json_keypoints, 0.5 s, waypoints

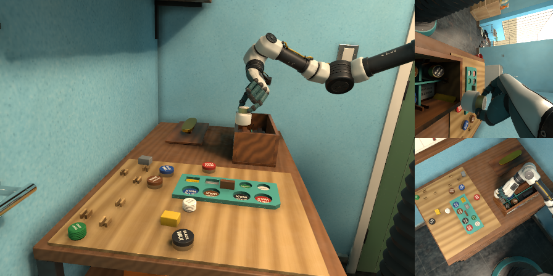R 532 -447 196, 64 13 -76, -19 98 0, 17, tips 15 24 124, 15 68 125, 6 45 63, -10 42 56, -22 42 51. Base. Camera 995 351 395, -36 -87 -32, -93 37 5
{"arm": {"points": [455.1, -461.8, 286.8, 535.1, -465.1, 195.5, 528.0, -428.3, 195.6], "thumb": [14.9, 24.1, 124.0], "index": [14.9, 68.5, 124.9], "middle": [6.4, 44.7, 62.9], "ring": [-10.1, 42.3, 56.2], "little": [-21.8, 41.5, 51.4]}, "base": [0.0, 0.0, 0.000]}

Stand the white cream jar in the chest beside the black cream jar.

{"arm": {"points": [437.9, -478.0, 281.2, 515.7, -468.4, 189.7, 510.1, -447.2, 189.9], "thumb": [14.9, 36.1, 121.1], "index": [17.0, 55.9, 121.6], "middle": [6.4, 44.7, 62.8], "ring": [-10.5, 41.8, 56.7], "little": [-21.2, 40.7, 52.1]}}
